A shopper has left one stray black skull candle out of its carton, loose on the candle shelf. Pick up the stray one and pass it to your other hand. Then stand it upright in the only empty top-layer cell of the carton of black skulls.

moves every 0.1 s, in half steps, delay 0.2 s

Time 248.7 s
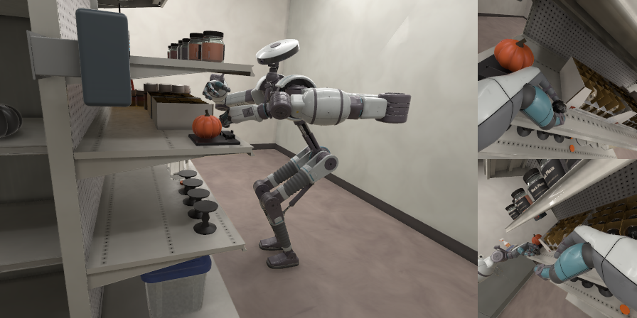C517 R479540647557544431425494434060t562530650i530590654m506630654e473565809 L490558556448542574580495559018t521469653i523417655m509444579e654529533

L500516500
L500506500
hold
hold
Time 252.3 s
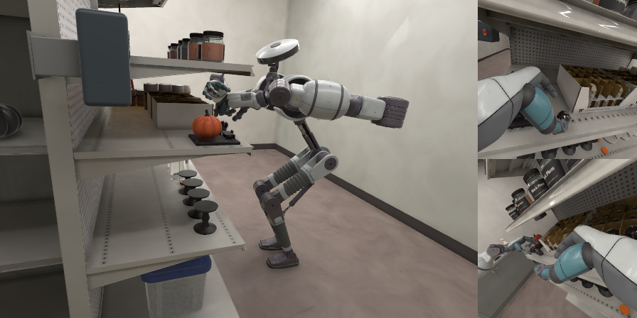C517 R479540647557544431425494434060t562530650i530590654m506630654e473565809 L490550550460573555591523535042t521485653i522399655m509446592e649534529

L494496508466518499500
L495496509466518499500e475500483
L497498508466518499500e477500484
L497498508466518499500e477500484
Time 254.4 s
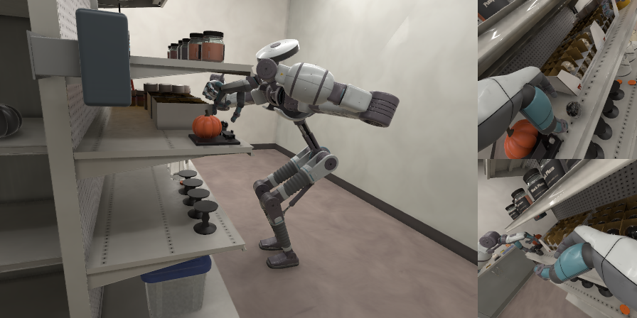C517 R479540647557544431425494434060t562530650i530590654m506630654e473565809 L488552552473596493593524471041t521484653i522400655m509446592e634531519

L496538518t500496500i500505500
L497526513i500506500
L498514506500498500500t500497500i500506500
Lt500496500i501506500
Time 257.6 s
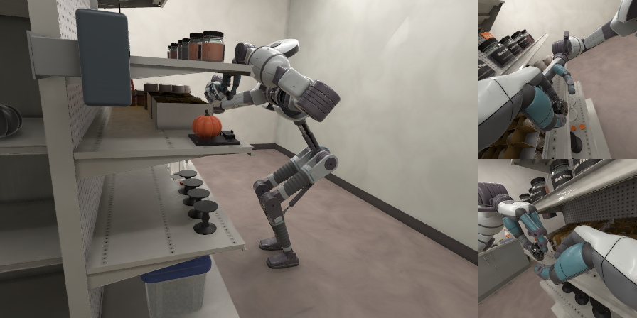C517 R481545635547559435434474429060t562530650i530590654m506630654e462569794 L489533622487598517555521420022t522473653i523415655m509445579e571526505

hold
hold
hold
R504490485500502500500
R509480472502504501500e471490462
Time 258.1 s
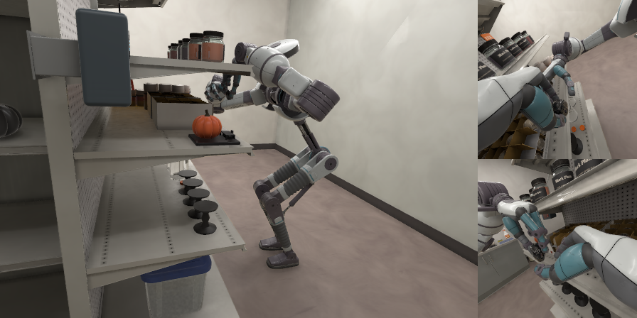C517 R481545635547559434434474429060t562530650i530590654m506630654e462569794 L489533622487598518555522419022t522473653i523415655m509445579e571526505

R515474458502504501500e460484444
R516472454502504501500
R511478460
R506484472
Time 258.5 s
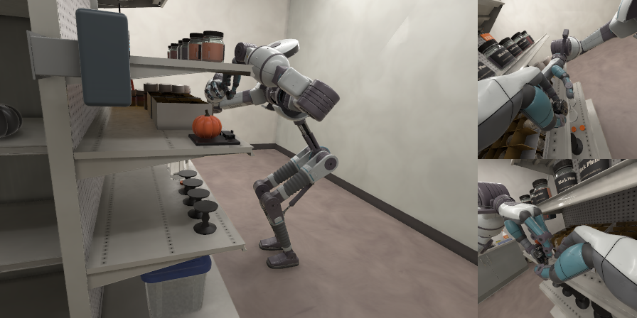C517 R483541629545560434433474431060t562530650i530590654m506630654e455566784 L489533622487598518555522419022t522473653i523415655m509445579e571526505

R504492488
R502496497
hold
hold
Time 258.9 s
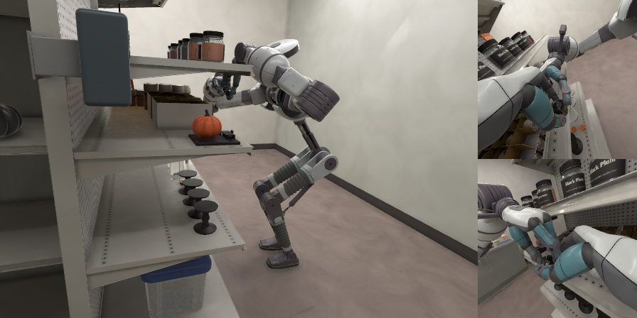C517 R485538624545560434432475431060t562530650i530590654m506630654e452566778 L489533622487598518555522419022t522473653i523415655m509445579e571526505

Rt497495501i500497501
Rt496504501i502495500
Ri502493499
Ri501493499
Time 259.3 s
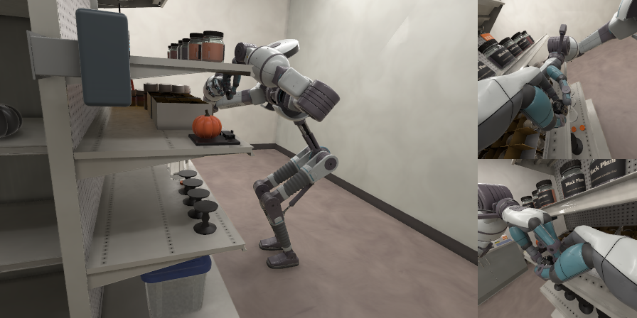C517 R485538624545560434432474431060t559528650i530587655m506630654e452566778 L489533622487598518555522419022t522473653i523415655m509445579e571526505

Rt500504499i500493498
Rt501503499i500493498
Ri500493498
Ri500493498
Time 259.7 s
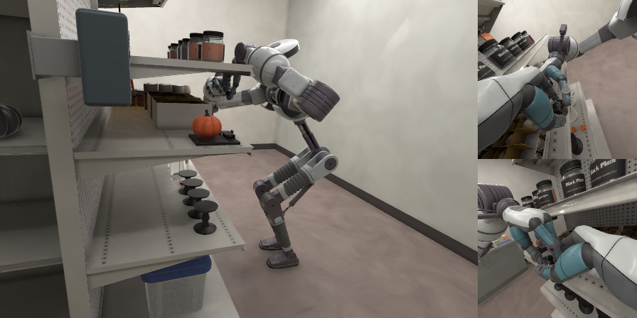C517 R485538624545560434432474431053t559531650i531579653m506630654e452566778 L489533622487598518555522420022t521473653i523415655m509445579e571526505

hold
Rt500504499
hold
hold
Lt500494499i501506499
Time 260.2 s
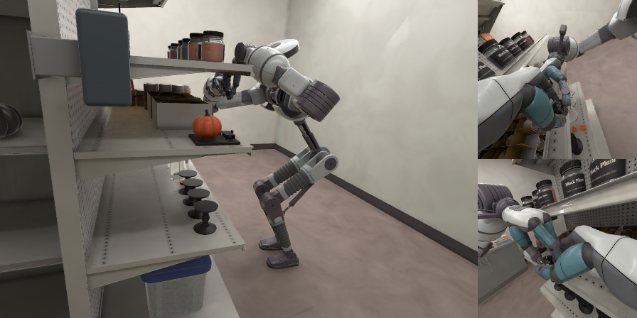C517 R485538624545560434432474431052t560531650i532577653m506630654e452566778 L489533622487598518555522419022t521473653i523415655m509445579e571526505

Lt499500500i500501500
Lt500501500i500499500
Lt500501500
Lt500501500i500499500
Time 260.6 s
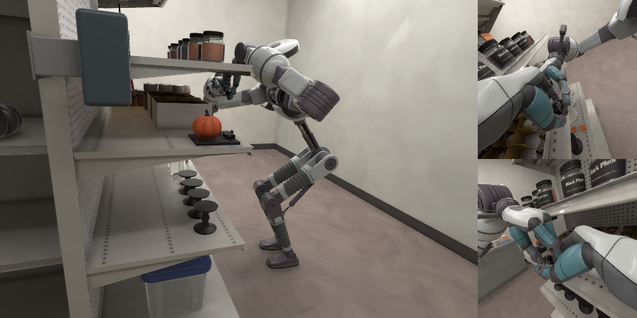C517 R485538624545560434432474431052t560531650i532577653m506630654e452566778 L489533622487598518555522419024t521474653i522414655m509445579e571526505

Lt500501500i500499500
Lt500505500i499495500m500500501
Lt500508500i498489499m500501506
Lt500510500i499488500m500500507
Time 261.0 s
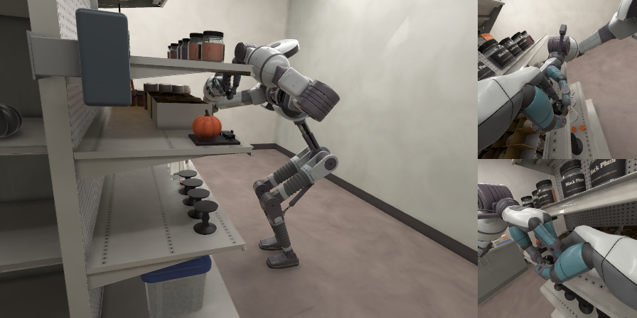C517 R485538624545560434432474431052t561531650i532577652m506630654e452566778 L489533622487598518555522419027t521476653i522412655m509445579e571526505

Lt500508500i499490500m500500507
Lt500504500i500495500m500500507
Lt500501500m500500506
Lm500501505
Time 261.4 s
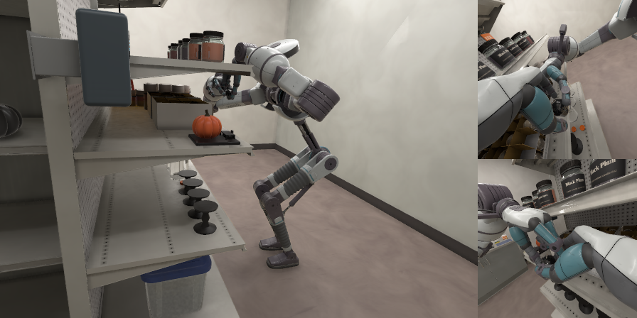C517 R485538624545560434432474431052t561531650i532577652m506630654e452566778 L489533622487598518555522419043t521486653i521399655m509445587e571526505

Lm500500503
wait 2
L501492498
L502478497
L506460492
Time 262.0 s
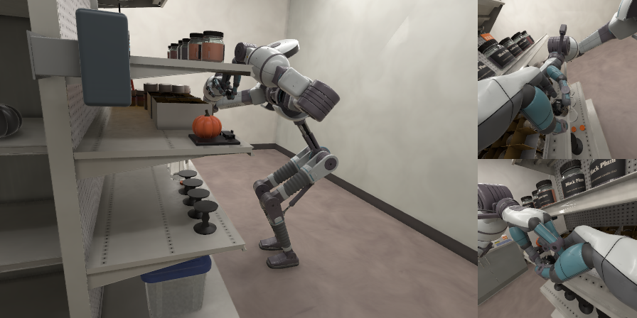C517 R485538624545560434432474431052t561531650i532577652m506630654e452566778 L489533622487598518555522419043t521486653i521399655m509445593e571526505

L510444487
R492498504500506500500 L514448473502496501500
R476494512499512502500 L520472452502488504500
R454490520498522503500 L525494436503484510500
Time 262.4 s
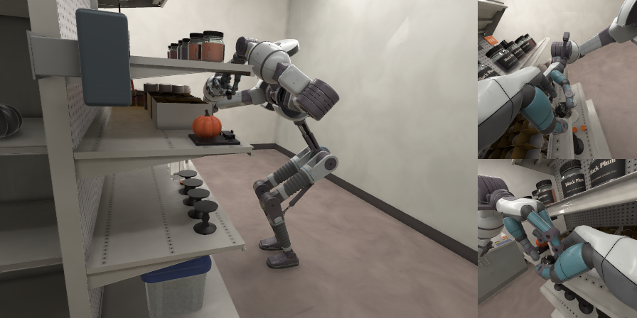C517 R485538624545560433432474431052t561531650i532577652m506630654e452566779 L490524620487598518555522420043t521486653i521399655m509445593e572524505

R429488529498530503500 L527506430504482511500
R412488535496536505500e521496539 L527510430503482510500
R402490538496538505500e521498539 L524512430503482510500
R405492538495538506500e519506530 L524512430503484510500
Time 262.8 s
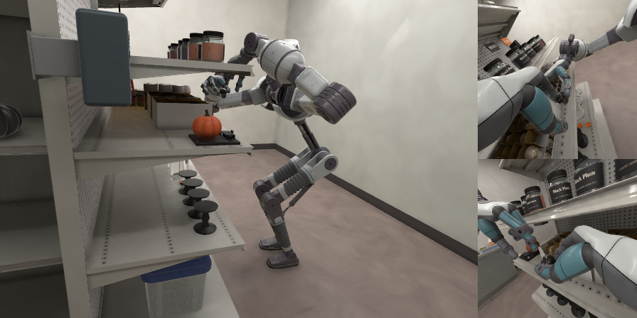C517 R473536628531559426422472444052t561531650i531577652m506630654e456565785 L495523607479596519562528427043t521486653i521399655m509445593e596529507

R409492536494538508500e517514521 L525512428503484510500e615526534
R416494533494538511500e514520511 L524510437501484508500e597526532
R421496533493538512500e512522504 L515508451502486507500
R427496529492538514500e507524498 L509506469502492504500
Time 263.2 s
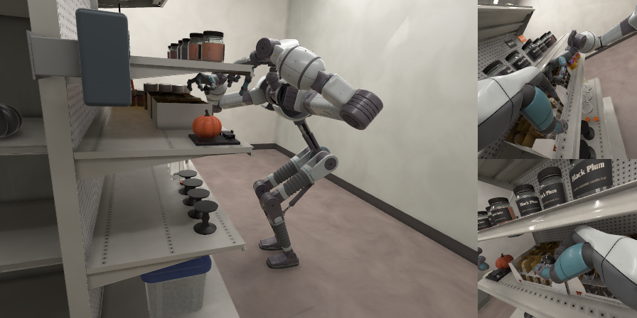C517 R452534636508557418411467468052t561531650i531577652m506630654e460568790 L499525593470594518568534436043t521486653i521399655m509445593e621534513

R431500527493538515500
R435498525495538516500
R436498524496538515500
R432496523498538516500e492518474 L500500500
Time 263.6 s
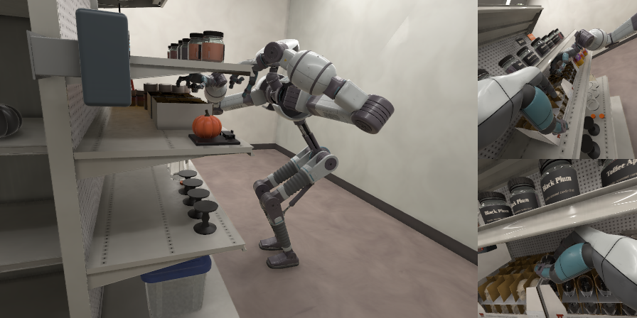C517 R436533642481553417410457494052t561531650i531577652m506630654e461573789 L501526587466592517570537439043t521486653i521399655m509445593e626536516

R427496522499536517500e491512473
R419496523502536517500e488510470
R410500521505536516500e486510469
R404502519506536515500e484502462
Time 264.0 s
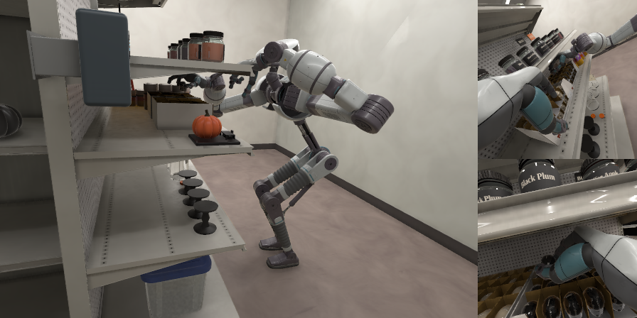C517 R420532647455548425417447517052t561531650i531576652m506630654e459576785 L501526587466593517570537439043t521486653i521399655m509445593e626536516

R404504516509534512500e481498465
R412504512510530510500e482496468
R420504511511524509500e485496471
R438506508508518506500e489496479
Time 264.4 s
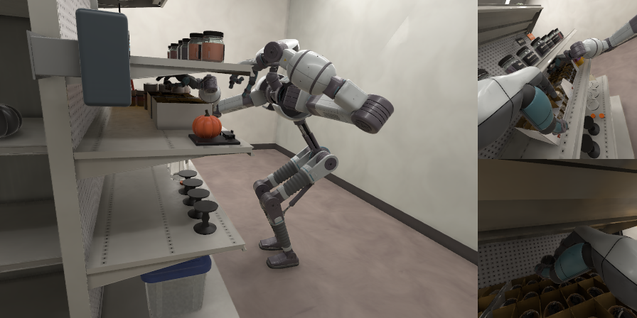C517 R400532652434546441428439532052t561531650i531576652m506630654e456576779 L501526587466593517571537439043t521486653i521399655m509445593e626535516

R458506505505512504500
R478502503503508502500
R492500501
hold
